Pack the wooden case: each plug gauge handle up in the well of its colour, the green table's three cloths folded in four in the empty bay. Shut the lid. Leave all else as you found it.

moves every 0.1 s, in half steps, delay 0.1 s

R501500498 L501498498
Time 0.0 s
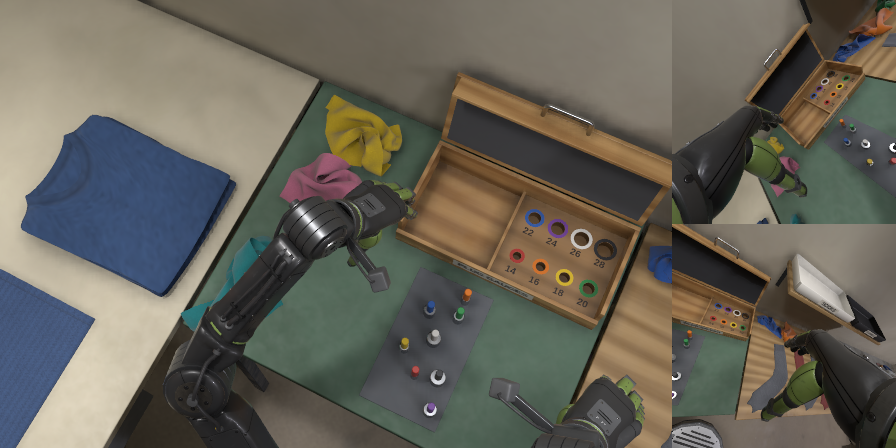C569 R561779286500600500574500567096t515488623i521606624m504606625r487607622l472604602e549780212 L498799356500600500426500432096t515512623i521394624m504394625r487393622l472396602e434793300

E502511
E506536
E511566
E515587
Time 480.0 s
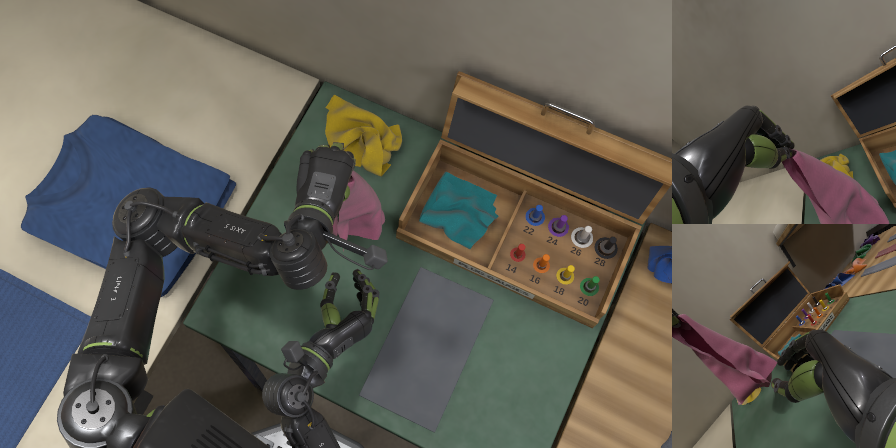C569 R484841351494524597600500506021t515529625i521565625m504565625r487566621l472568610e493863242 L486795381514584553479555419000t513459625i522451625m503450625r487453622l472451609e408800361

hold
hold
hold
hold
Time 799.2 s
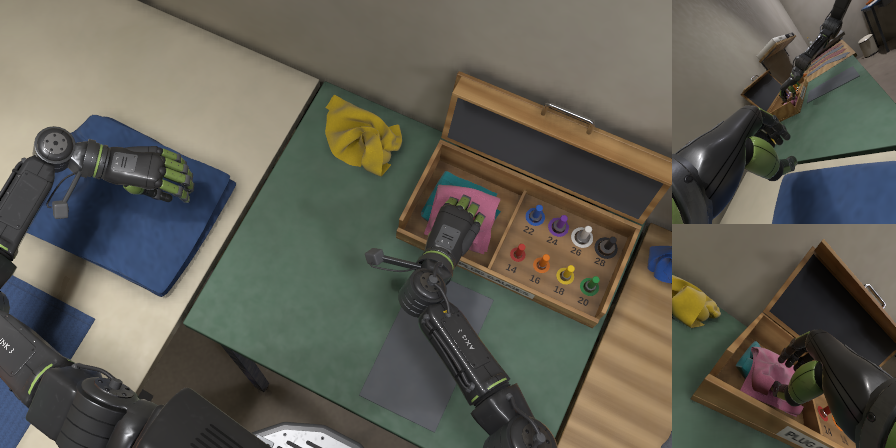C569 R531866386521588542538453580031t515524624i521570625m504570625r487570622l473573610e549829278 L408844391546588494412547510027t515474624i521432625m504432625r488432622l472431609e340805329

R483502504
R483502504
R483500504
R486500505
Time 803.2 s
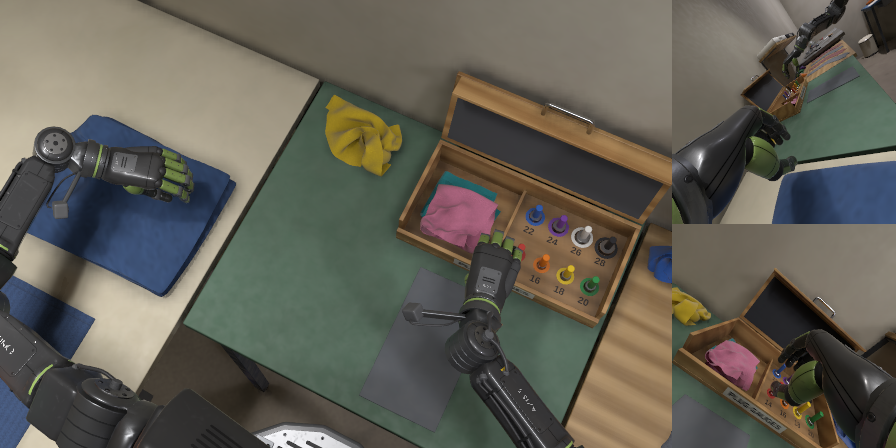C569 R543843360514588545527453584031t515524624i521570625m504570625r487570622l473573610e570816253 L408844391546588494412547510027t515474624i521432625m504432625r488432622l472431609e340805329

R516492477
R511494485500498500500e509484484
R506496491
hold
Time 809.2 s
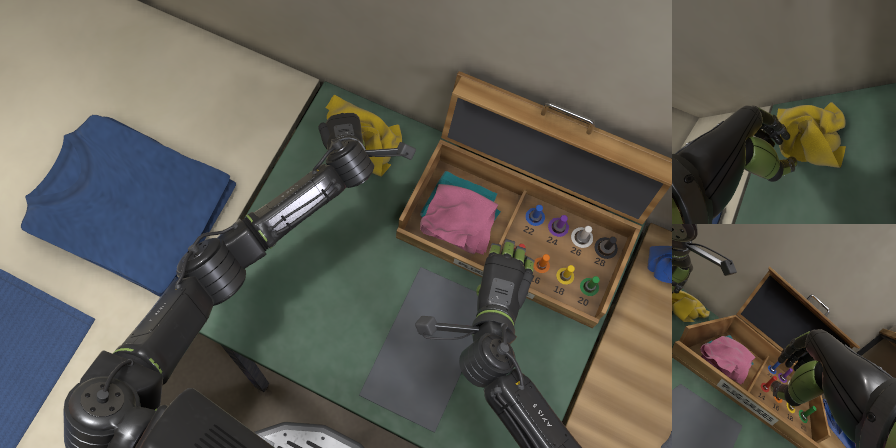C569 R546841355513588545526453584031t515524624i521570625m504570625r487570622l473573610e573812246 L487866426499600509513509401028t515475624i521431625m504432625r488430622l472429609e429822348

L501526504492500498500
L498522501494500499500
L497514499497500499500
L497506499
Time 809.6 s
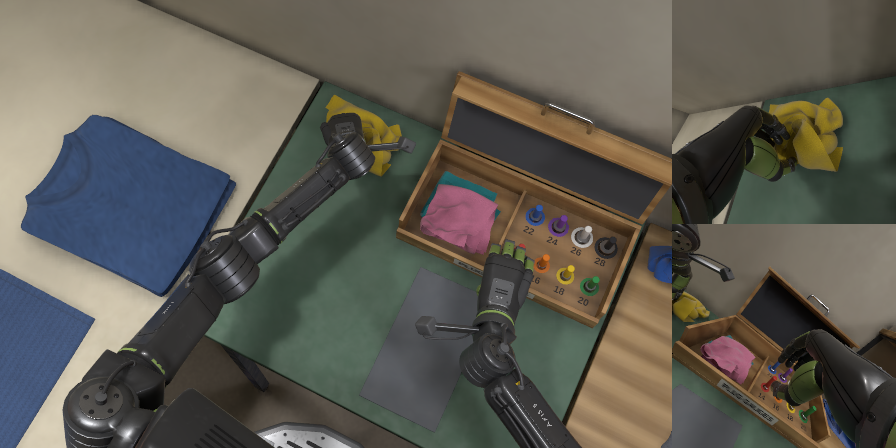C569 R546841355513588545526453584031t515524624i521570625m504570625r487570622l473573610e573812246 L487872428499600502514502401028t515475624i521431625m504432625r488430622l472429609e435818348

hold
hold
hold
hold
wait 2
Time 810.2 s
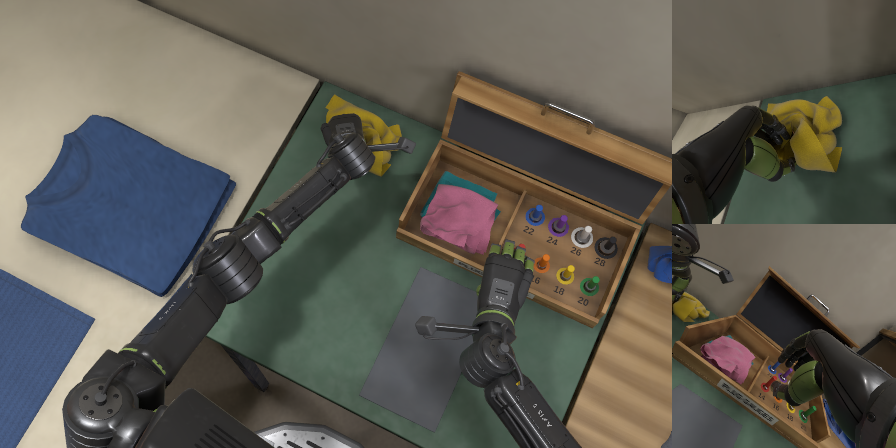C569 R546841355513588545526453584031t515524624i521570625m504570625r487570622l473573610e573812246 L488873428499600502513502401028t515475624i521431625m504432625r488430622l472429609e436817348

L496500498
L495504496
L497506495
L497508495499500498500
L498508497
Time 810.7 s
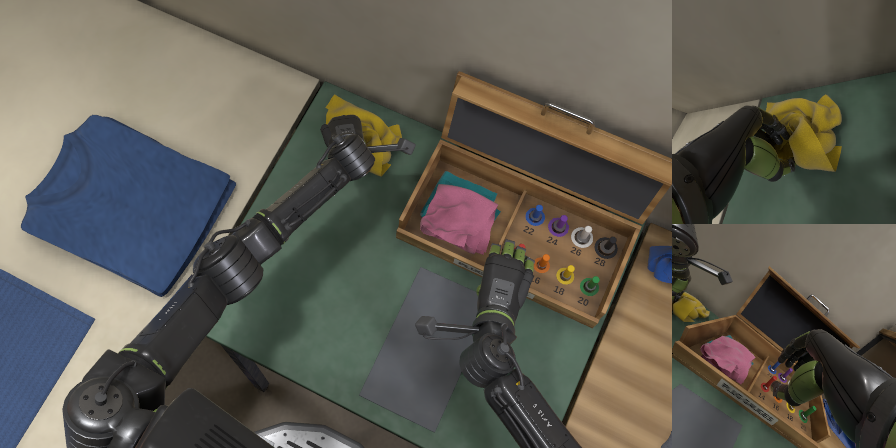C569 R546841355513588545526453584031t515524624i521570625m504570625r487570622l473573610e573812246 L487875428499600502513502401028t515475624i521431625m504432625r488430622l472429609e436817347

L496506498
L495496496m500499500
L497496495
Li500499500
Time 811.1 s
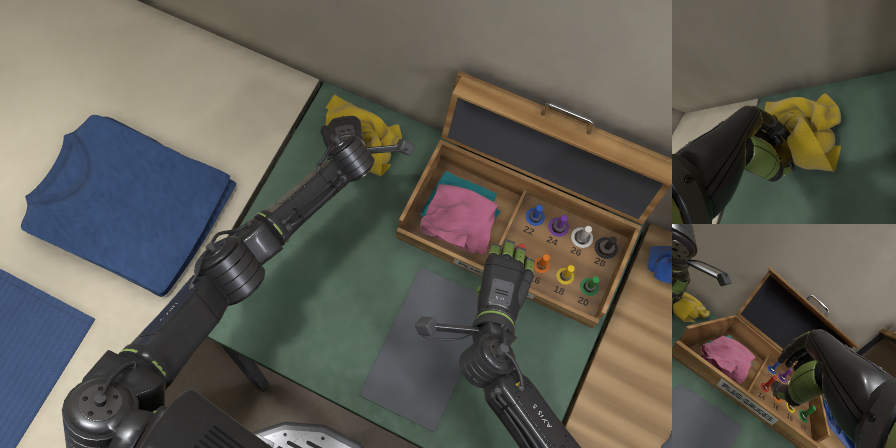C569 R546841355513588546526453584031t515524624i521570625m504570625r487570622l473573610e573812246 L487875428500600502513502401028t515475624i521432625m504432625r488430622l472429609e437817347

hold
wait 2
L496498498
L496500498
L496502498
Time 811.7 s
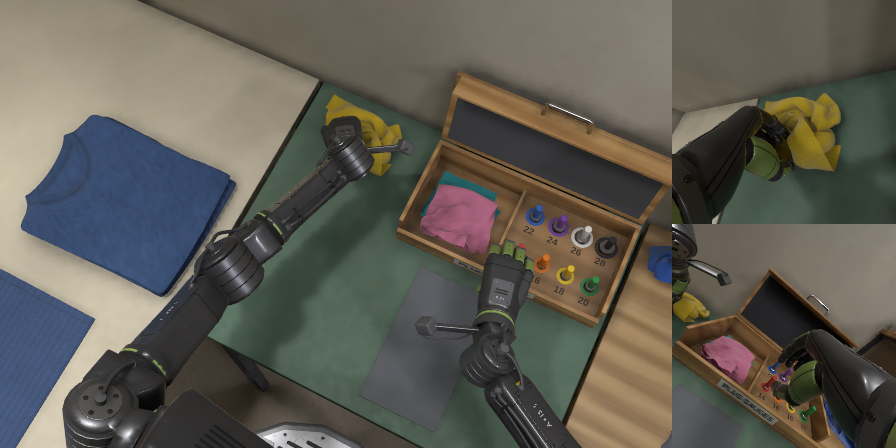C569 R546841355513588545526453584031t515524624i521570625m504570625r487570622l473573610e573812246 L488875428500600502513502401029t515475624i521431625m504431625r488430622l472429609e437817347

hold
Lm500499501
L497504495
hold
hold
hold
Li501499501m500498501
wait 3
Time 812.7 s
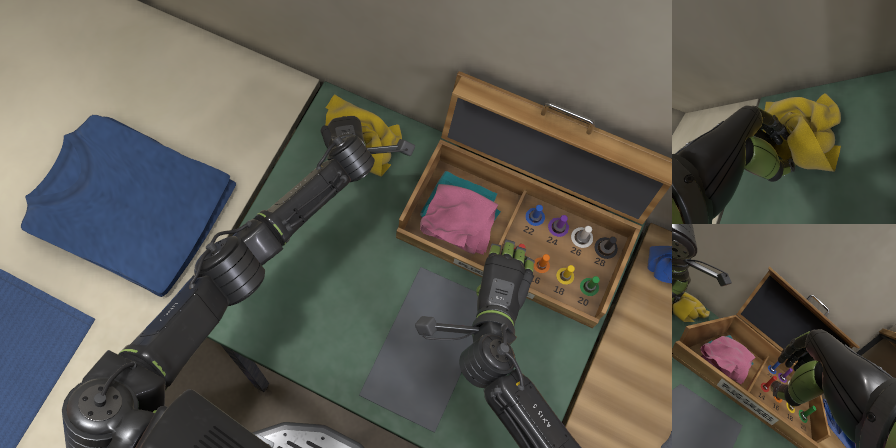C569 R546841355513588546526453584031t515524624i521570625m504570625r487570622l473573610e573812246 L488875428500600502513502401028t515475624i521432626m504431625r488430622l472429609e437817347

hold
L496506498500500500500i500498500
L495506496503500501500m500498501
L497506495506500501500
hold
L495506496503500501500
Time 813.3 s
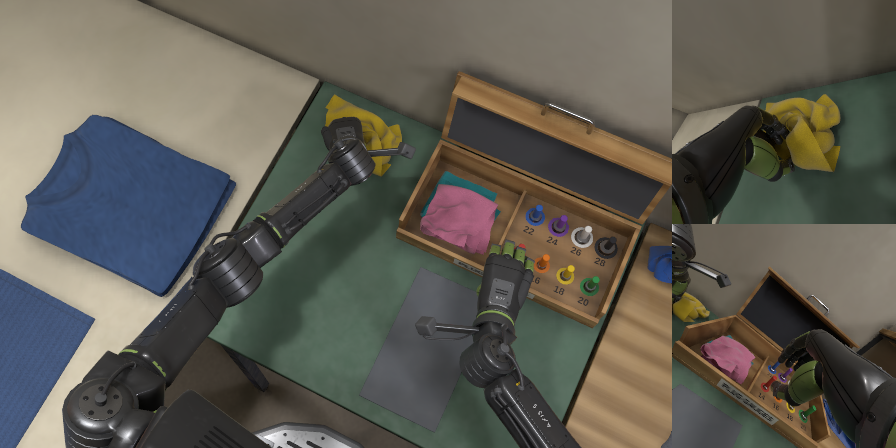C569 R546841355513588545526453584031t515524624i521570625m504570625r487570622l473573610e573812246 L488876428500600505513505401029t514475624i521431625m504431626r488430622l472429609e436818347

L495506496504500502500m500498500
L493506497506500501500
L493506497t501501501i500501500m500500499
Lm500501500
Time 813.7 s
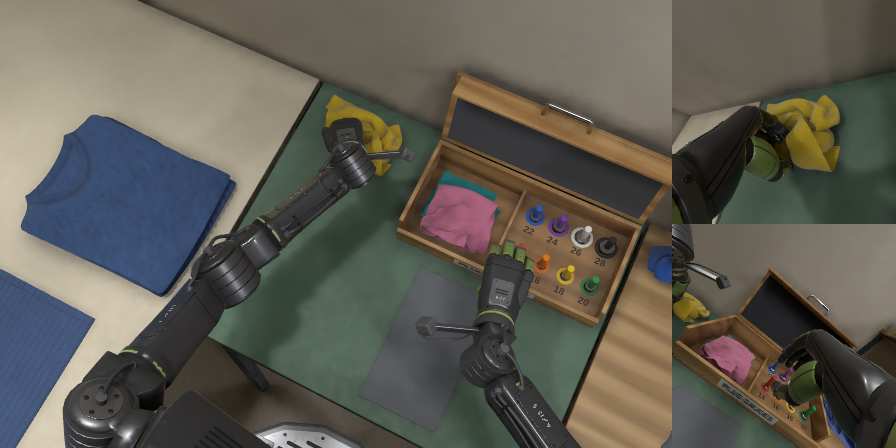C569 R546841355513588546526453584031t515524624i521570625m504570625r487570622l473573610e573812246 L488875428499600508513508401030t514475624i521430626m504429626r488430622l472429609e435820347

Lm500502500
L495506496
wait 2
Lt501501500
L494506499498500501500
L494506499496500501500t501502500
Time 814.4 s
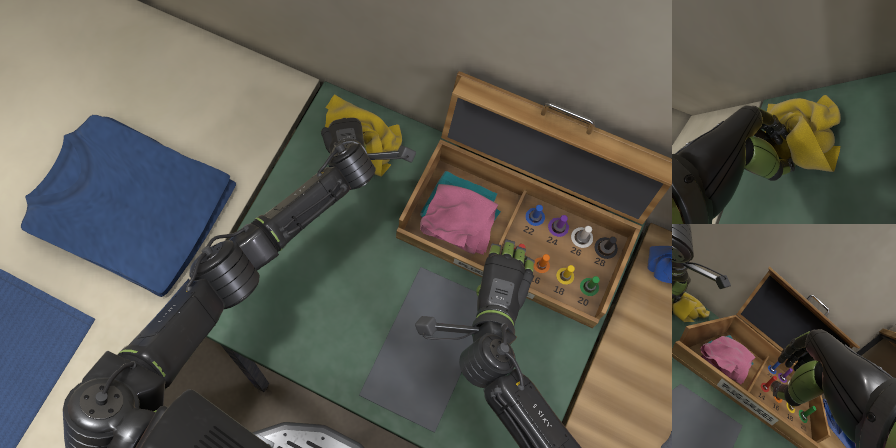C569 R546841355513588546526453584031t515524624i521570625m504570625r487570622l473573610e573812246 L488875428499600508513508401028t515475625i521431626m504431626r488430622l472429609e434820347

L496506498494500499500
hold
L495506496497500499500
hold
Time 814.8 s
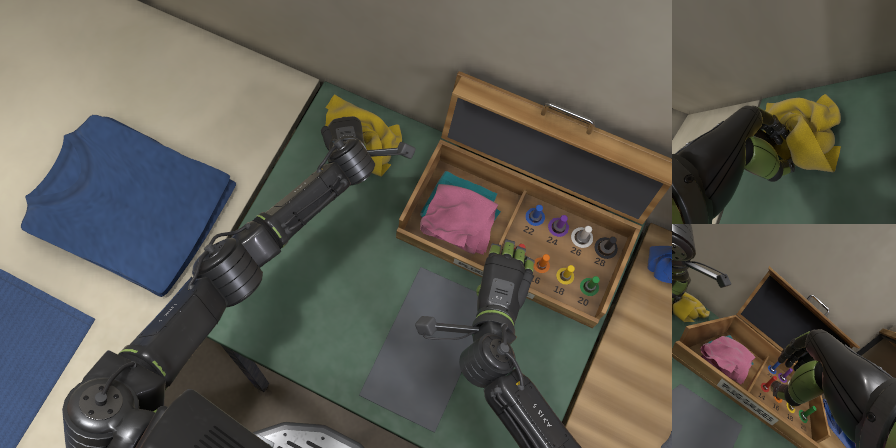C569 R546841355513588545526453584031t515524624i521570625m504570625r487570622l473573610e573812246 L488876428500600505513505401029t515475624i521431626m504431626r488430622l472429609e436818347

L495504496
Lm500499500
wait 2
Lm500499500
Lt500496501i500506500m500505500r500506500l500506500
L495504493t500496500
L495506493t500495500i500506500m500505500r500506500
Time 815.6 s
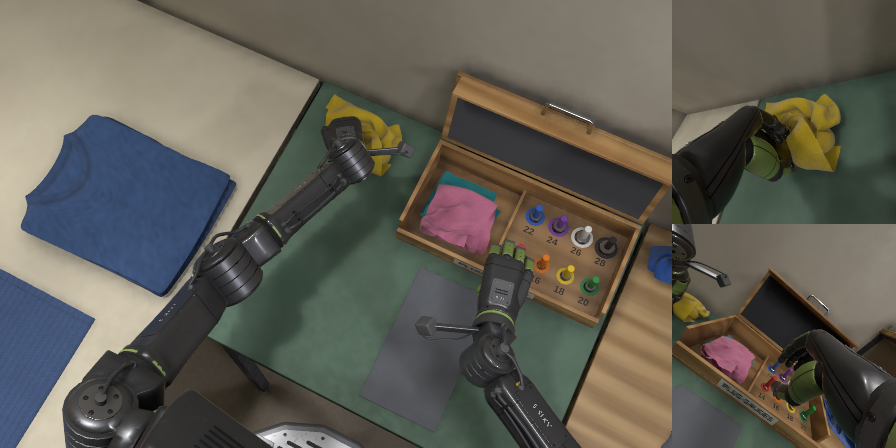C569 R546841355513588545526453584031t515524624i521570625m504570625r487570622l473573610e573812246 L488876428500600504513504401028t515475624i521432626m504432625r488431622l472430610e436818347

L494506495t500494500i500506500m500505500r500506500l501506500
L494506495i500506500m500505500r500506500l501506500
L494506495t500494500i500507500m500505500r500506500l500506500
L494506495t501492499i500508499m500505500r500506499l500506500
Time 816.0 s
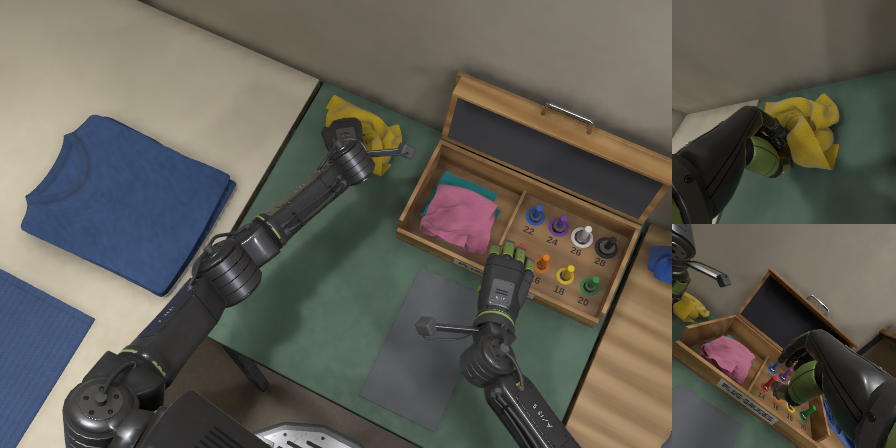C569 R546841355513588545526453584031t515524624i521570625m504570625r487570622l473573610e573812246 L488875428500600504513504401017t514471625i521439626m504439625r488440622l473438610e435819347

Lt501492499i500508499m500505500r500506499l500506500
L494506495t500492499i500508499m500505500r500506500l500506500
L495506493m500506500r500505500l500506500
L496506491t500496500i500501499m500506500r500505500l500506500
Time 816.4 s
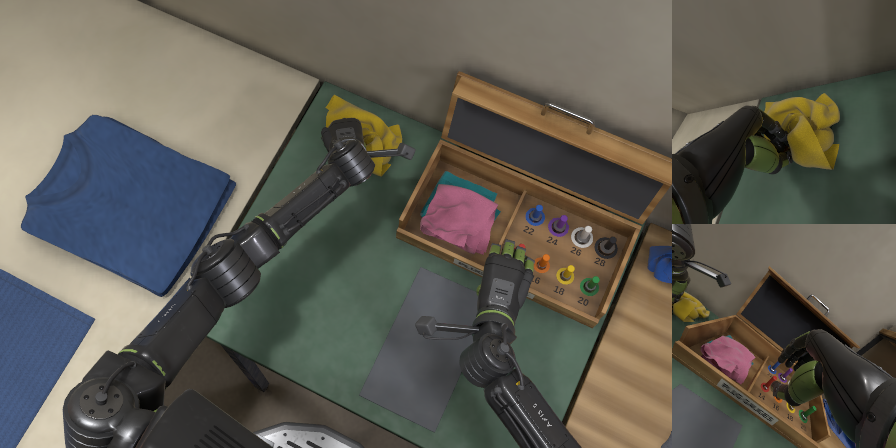C569 R546841355513588545526453584031t515524624i521570625m504570625r487570622l473573610e573812246 L488875428500600505513504401003t515463624i521445626m504445626r488447621l472445610e435820347

Lt500496500m500506500r500505500
L496506491t500495500m500506499r500503500
Lt500494500
Lt500494500m500500499
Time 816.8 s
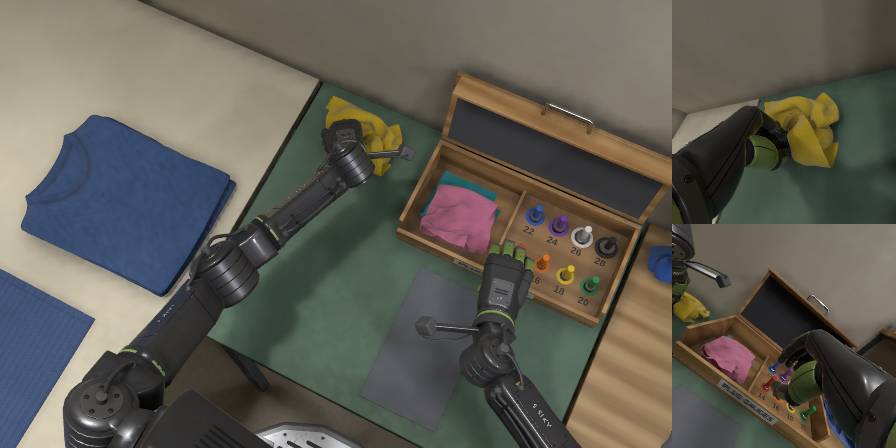C569 R546841355513588546526453584031t515524624i521570625m504570625r487570622l473573610e573812246 L488875427500600505513505401000t515460625i522445626m504451626r488453622l472451610e434820347

Lt500494499
L495508496t501488495i499507497m501504498
Lt503474489i498517494m501509497
Lt505462480i498523490m501513494
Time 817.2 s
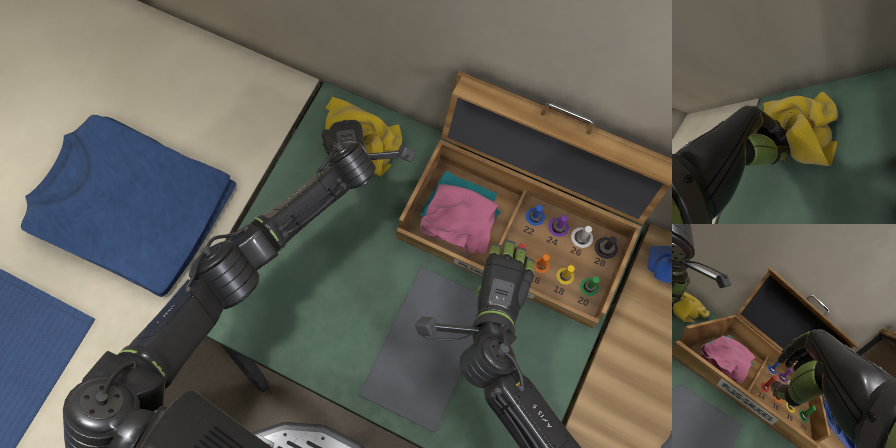C569 R546841355513588546526453584031t515524624i521570625m504570625r487570622l473573610e573812246 L488875427500600504513504401000t515457625i522444626m504451625r488453622l472451610e434820347

L495506496i498523490
Lt506461479
hold
hold
L496496498
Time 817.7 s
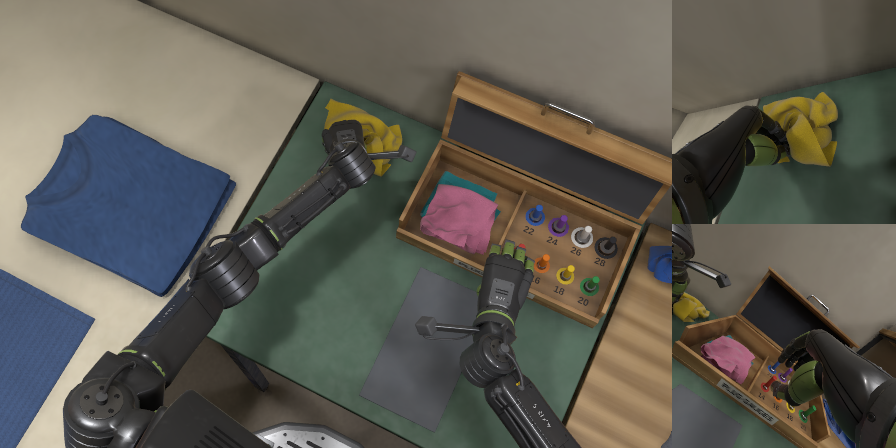C569 R546841355513588545526453584031t515524624i521570625m504570625r487570622l473573610e573812246 L488875427500600504513504401000t515457625i521445626m505454625r488453622l472451610e434820347

L495494496
L495486496
L494478495503500501500
L494472495
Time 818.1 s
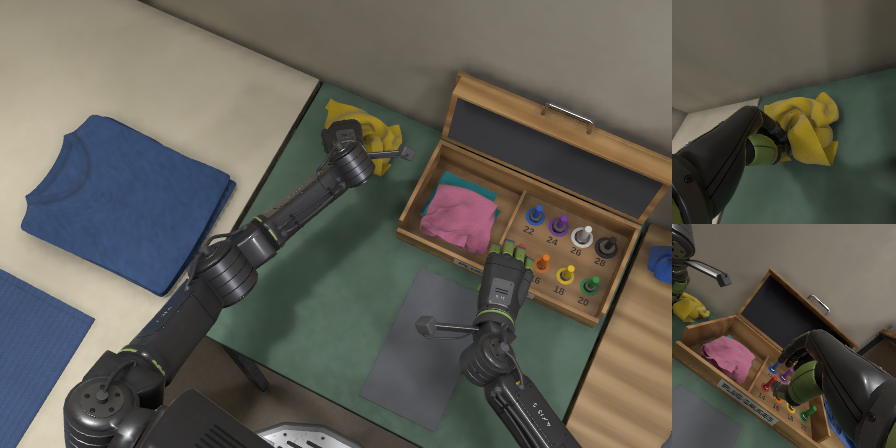C569 R546841356513588545526453584031t515524624i521570625m504570625r487570622l473573610e573812246 L488874426500600504513504401000t515457625i521445626m505454625r488453622l472451610e433821347

L493474493503500501500
L495474493504502499500
L494474495506502501500
L493474493506502501500
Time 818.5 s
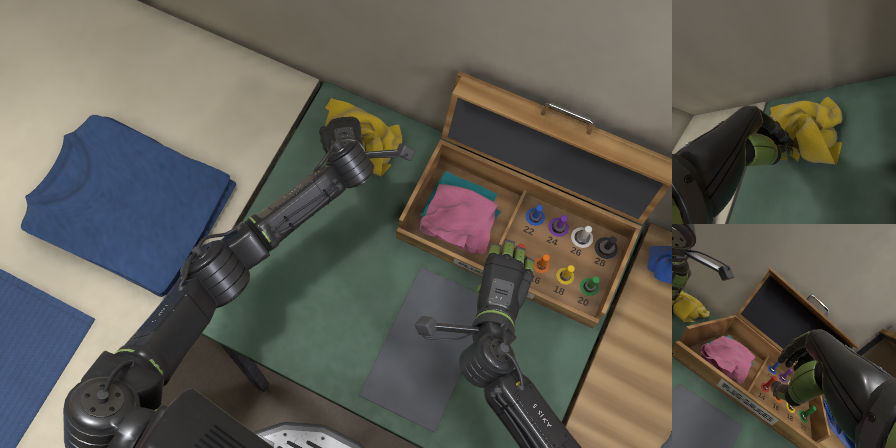C569 R546841355513588546526453584031t515524624i521570625m504570625r487570622l473573610e573812246 L487869425500600507513507401000t515457625i521445626m505456624r488453622l472451610e429823348

L493474490506502501500
L492476491506502501500
L493476493506502501500
L494480495506502501500
